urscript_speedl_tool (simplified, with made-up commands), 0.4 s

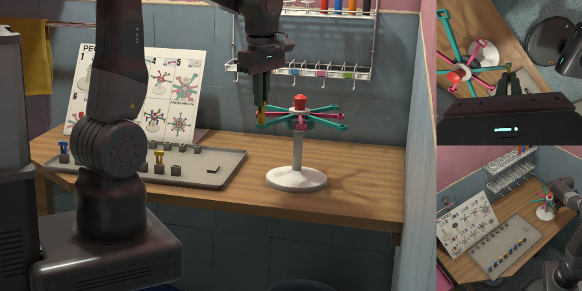R 104 372 1473, 3 100 4, -75 4 -66, 7. Base. Camera 609, 0 31 95, 100 -1 0

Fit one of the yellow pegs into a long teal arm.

speedl(in_tool([0.002, 0.001, 0.024, 0.00, 0.00, 0.00]), a=5)
rq_move(254)
set_base([0.000, 0.000, 0.000])
